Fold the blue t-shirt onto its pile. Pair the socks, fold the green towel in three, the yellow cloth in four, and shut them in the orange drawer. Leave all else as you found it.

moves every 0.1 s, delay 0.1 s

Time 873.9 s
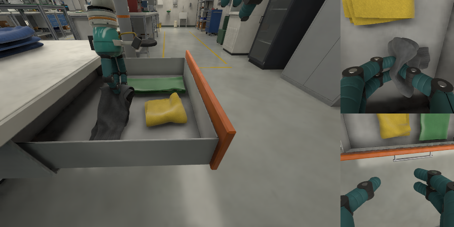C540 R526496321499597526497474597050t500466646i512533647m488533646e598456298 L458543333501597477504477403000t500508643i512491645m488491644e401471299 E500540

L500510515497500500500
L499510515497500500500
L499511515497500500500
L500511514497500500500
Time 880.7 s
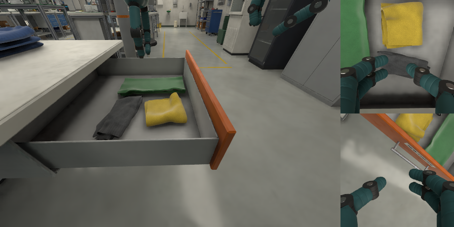C540 R549504332473595516436470571034t500475645i512526646m488526646e622460277 L478519343500600495504495400027t500522645i512479647m488479646e415458306 E500540

R514511507501486505500t500503499m500497499 L524496491t500497499i500503499
R514510507501486505500t500500501i500498500m500498500e504502494 L525497491502500500500t500493498i500506499m500505499
R513511507501487505500t500503499m500498500 L527497492t500499500i500501500m500500501
R512510507501487504500t500499501i500499501 L526498492501500500500t500495499i500504499m500504499
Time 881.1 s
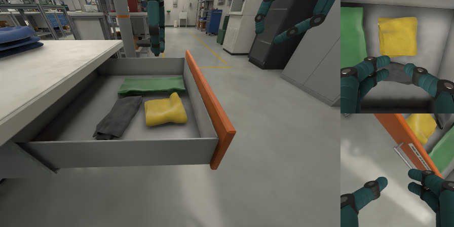C540 R555508335463592510425464555030t500477645i512524646m488524646e624461273 L489517340499600498504498400019t500518644i512482646m488481646e422457308 E500540

R508507504500492502500t500499500 L515499495t500503502i500498501m500500501
L505500498
hold
hold
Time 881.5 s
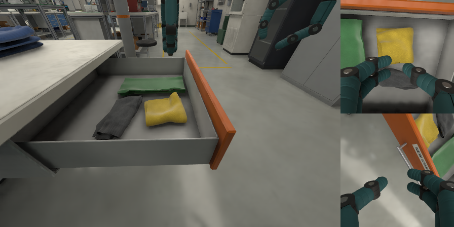C540 R559511337458591505420461546029t500476645i512523647m488523646e624463273 L496516337499600499504499400018t500518645i512483646m488482647e428457309 E500540

L498506502500493499500i500501500m500501500
L497511504500485499500t500499500
L496513505499481499500
L496513504499481499500m500501500
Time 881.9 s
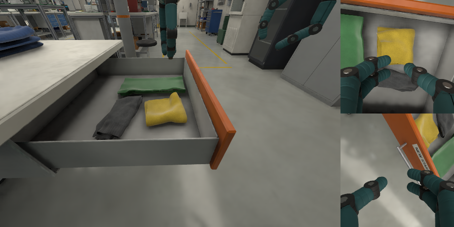C540 R558511337458591505420461546029t500476645i512523647m488522646e624463273 L495518338500600499515499401019t500519646i512483646m488482647e427458309 E500540

L496512504500481499500
L497512504500481499500t500499500
L497513504499482499500i500501500m500501500
L497513503499482500500i500499500e500503500
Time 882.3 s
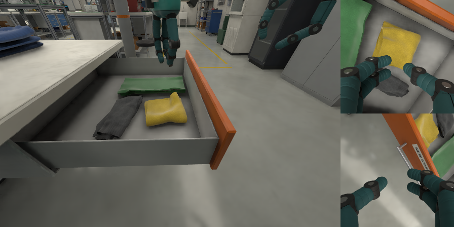C540 R558511337458591506420461546029t500476645i512523647m488522646e624463273 L493525340502600499546498411017t500517646i512483646m488483647e425462309 E500540

L497512503499482500500t500499500i500501500m500501500
L498511504500482499500i500499500
L497513503500481499500t500496498i500503499m500503499
L497513503499481499500t500499500i500502500m500502500
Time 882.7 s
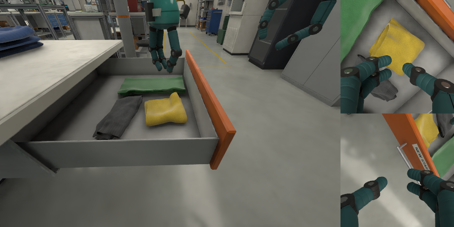C540 R558511337458591506420461546029t500476645i512523647m488522646e624463273 L492530342503600499569497427015t500516646i512483646m488484647e425464308 E500540

L498512503499482499500t500497499m500502499
L498512503499482499500t500500501i500502501m500501501
L498512503500481499500t500498499i500502499m500502499
L498512503500481499500t500500501i500502500m500501500
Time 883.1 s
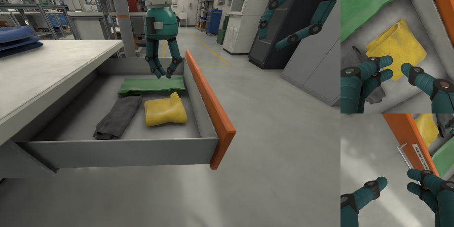C540 R558511337458591506420461546029t500476645i512523647m488522646e624463273 L491535343505600498584495447011t500514645i512485647m488486646e424467308 E500540

L498512502499482500500i500501500
L499512502499482500500i500499500m500499500
L499512502500482499500i500501500m500500501
L498512502500482499500t500499499i500500501
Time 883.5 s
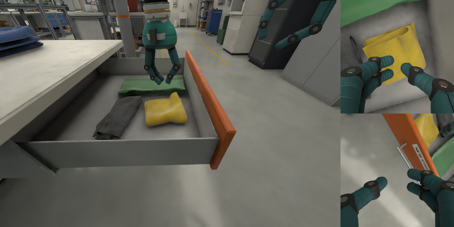C540 R558511337458591506420461546029t500476645i512523647m488522646e624463273 L491541344506600499597494476010t500514646i512487646m488487646e423471307 E500540

L498512502499482499500i500501500m500501500
L500512502499483499500t500499500i500501500
L500512502500489500500
L499512502
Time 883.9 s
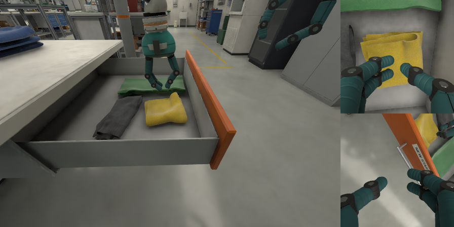C540 R558511337458591506420461546029t500476645i512523647m488522646e625463273 L490546345508600500600492500009t500513645i512487647m488487647e423474307 E500540

L499512502
L499512501
L500512501
L500512501
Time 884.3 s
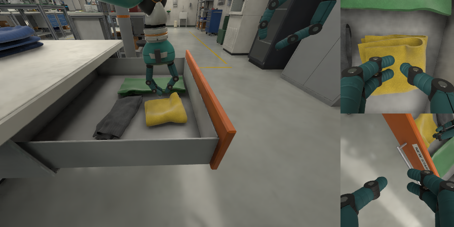C540 R558511337458591506420461546029t500476645i512523647m488522646e625463273 L490551346507600501600493503008t500513646i512488647m488488646e424476307 E500540

L499512501
L499512501
L500512501
L501511501
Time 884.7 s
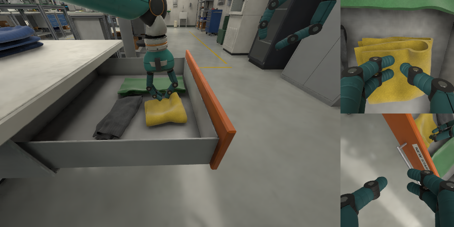C540 R558511337458591506420461546029t500476645i512523647m488522646e625463273 L489556346507600501600493503008t500513646i512488647m488488646e425479306 E500540

L501507500
hold
hold
hold
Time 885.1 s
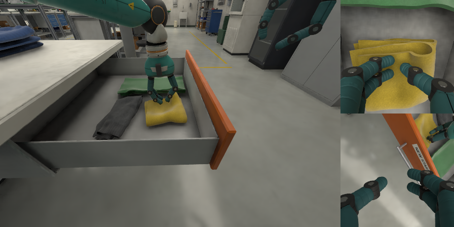C540 R558511337458591506420461546029t500476645i512523647m488522646e625463273 L490560347507600501600493503008t500513646i512488647m488488646e426481306 E500540

L499500501
hold
L500501500
hold
hold
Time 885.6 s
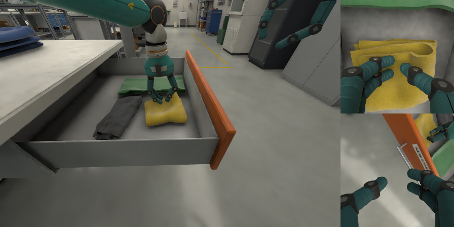C540 R558511337458591506420461546029t500476645i512523647m488522646e624463273 L489560347507600501600493503008t500513646i512488647m488488646e426481306 E500540

L500501500
hold
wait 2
L500501500
hold
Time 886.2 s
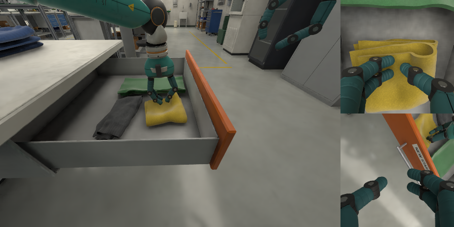C540 R558511337458591506420461546029t500476645i512523647m488522646e624463273 L489560347507600501600493503008t500513646i512488647m488488646e426481306 E500540

L500501500
hold
L500501500
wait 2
L500501500
hold
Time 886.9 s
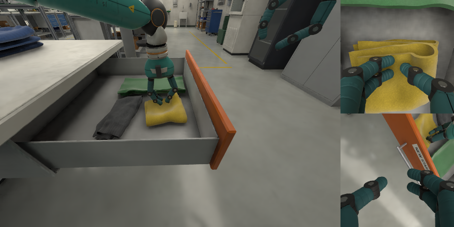C540 R558511337458591506420461546029t500476645i512523647m488522646e624463273 L489561347507600501600493503008t500513646i512488647m488488646e427482306 E500540

hold
hold
L501500500t500503500i500498500m500498500
L502500500
L503501500t500504500i500496500m500496500
